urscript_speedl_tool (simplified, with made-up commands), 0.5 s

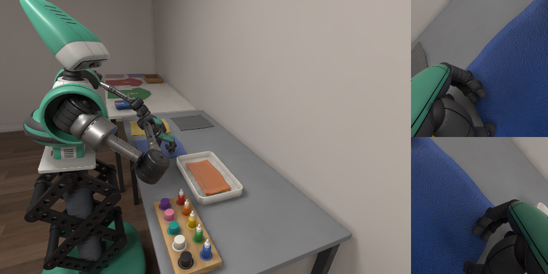R -181 596 1056, 0 100 -1, 81 1 58, 38, tips 15 21 124, 24 73 126, 6 73 125, -10 40 66, -21 39 60. L -264 597 1253, 0 100 -1, -98 0 -20, 37, tips 14 -21 124, 23 -73 125, 6 -73 125, -10 -40 66, -22 -40 59. Base. Camera 1446, 2 43 90, 100 -5 0

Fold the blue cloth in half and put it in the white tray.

right: speedl(in_tool([0.000, -0.001, 0.027, 0.00, 0.00, 0.00]), a=5)
right: rq_move(154)
right: set_thumb([0.000, 0.000, 0.000])
right: set_index([0.000, 0.000, 0.000])
right: set_middle([0.000, 0.000, 0.000])
right: set_ring([0.000, 0.000, 0.000])
right: set_little([0.000, 0.000, 0.000])
left: speedl(in_tool([-0.001, 0.000, 0.028, 0.00, 0.00, 0.00]), a=5)
left: rq_move(156)
left: set_thumb([0.000, 0.000, 0.000])
left: set_index([0.000, 0.000, 0.000])
left: set_middle([0.000, 0.000, 0.000])
left: set_ring([0.000, 0.000, 0.000])
left: set_little([0.000, 0.000, 0.000])
set_base([0.000, 0.000, 0.000])
